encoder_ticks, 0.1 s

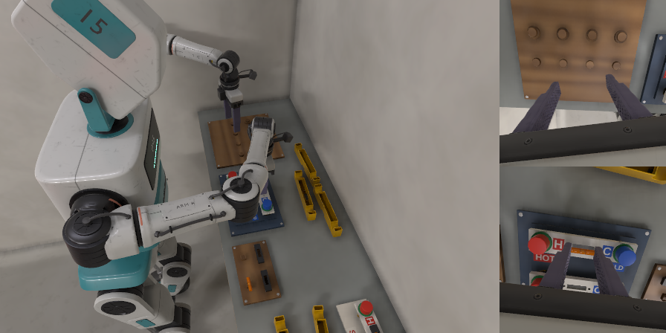R joints 83 -14 -96 62 -94 83 -110, 432 136 60, -1 0 -100, 11 -99 0, 39. L joints 107 88 -114 116 -92 84 -135, 354 428 108, 0 0 -100, 30 -95 0, 80. Torso joints 384. Base. Camera 325 -643 991, 6 68 -73, 99 -10 -2
2987,1890,955,2750,978,2993,796,39,3269,3046,754,3366,997,3002,518,80,384,0,0,2048

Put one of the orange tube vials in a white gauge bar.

2984,1892,952,2751,974,2987,796,35,3269,3047,754,3366,997,3002,517,80,384,0,0,2048
